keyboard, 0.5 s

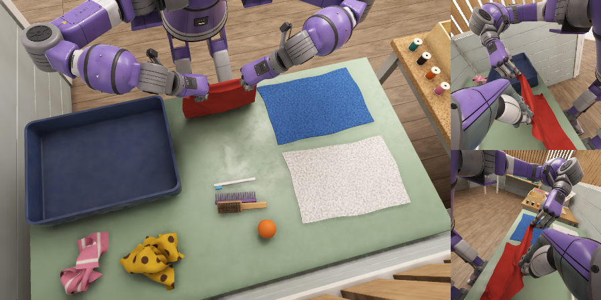R -89 813 524, -7 96 27, 99 3 17, 0, tips 13 45 124, 23 51 126, 4 45 124, -13 47 122. L 82 814 568, -7 96 27, 94 -2 33, 0, tips 13 -44 125, 22 -51 126, 5 -50 127, -13 -47 122. Base. Camera 1040, 1 93 37, 100 -1 0

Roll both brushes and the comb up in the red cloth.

R> d13 f54 s52 k5 l1 L> d14 f54 s53 k5 l1
